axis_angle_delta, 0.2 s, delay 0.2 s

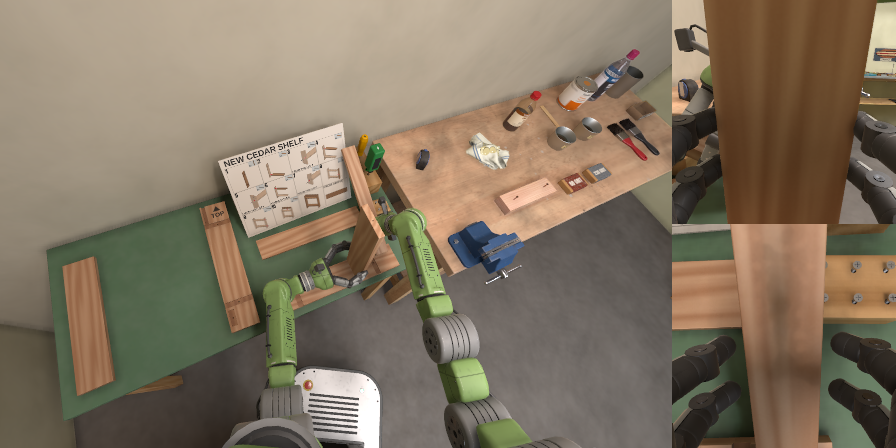R 692 -12 73, 39 22 -89, 49 -87 0, 63, tips 18 -40 146, 18 40 147, -18 40 146, -18 -40 147. L 526 51 141, 50 -86 7, -87 -50 1, 82, tips 18 50 146, 18 -48 146, -18 -48 146, -18 50 146. Base. Camera 203 185 1035, 44 -6 -90, 9 -99 11

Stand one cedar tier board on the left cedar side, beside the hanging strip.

right position: 0.0 0.0 0.0; gripper: 4.9; thumb: 0.0 0.8 0.0; index: 0.0 -0.8 0.0; middle: 0.0 -0.8 0.0; ring: 0.0 0.8 0.0
left position: 0.0 0.0 0.1; gripper: 6.7; thumb: 0.0 -3.1 -0.4; index: 0.0 4.4 -1.0; middle: 0.0 4.5 -1.0; ring: 0.0 -4.7 -0.9
base: 0.0 0.0 0.0
